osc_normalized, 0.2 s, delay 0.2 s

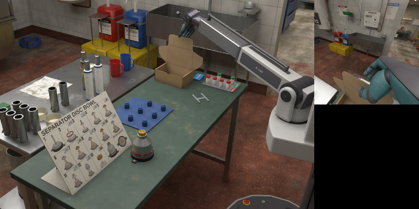R 802 -522 309, 50 -4 -87, -8 -100 0, 32, tips 15 24 122, 21 71 123, 4 70 123, -12 70 120, -28 68 108. Base. Camera 96 1568 1077, 33 -80 -51, -92 -39 1

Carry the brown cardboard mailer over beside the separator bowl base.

[0.004, 0.000, -0.056, 0.000, 0.000, 0.000, 0.52, 0.000, 0.015, 0.000, 0.000, -0.006, 0.000, 0.000, 0.000, 0.000, 0.000, 0.000, 0.000, 0.000, 0.000, 0.000, 0.000, 0.000, 0.000]
